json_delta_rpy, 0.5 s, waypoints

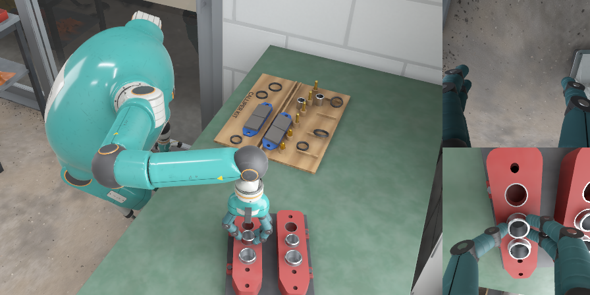R 345 -613 918, 1 0 -100, 99 -13 1, 23, tips 0 -19 145, 12 21 147, -12 21 146. L 85 354 217, 0 1 -100, 0 -100 0, 126, tips 0 75 145, 12 -74 147, -12 -74 147. Base. Camera 242 -1273 1812, 5 73 -68, 100 -7 0

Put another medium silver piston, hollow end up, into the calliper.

{"right": {"position": {"x": 0.1, "y": 0.0, "z": 6.1}, "rotation": {"roll": 0.0, "pitch": 0.0, "yaw": 0.5}, "grip": 0.22, "thumb": {"thumb_x": 0.0, "thumb_y": -3.0, "thumb_z": 0.3}, "index": {"index_x": 0.0, "index_y": 3.6, "index_z": 0.2}, "middle": {"middle_x": 0.0, "middle_y": 3.6, "middle_z": 0.2}}}
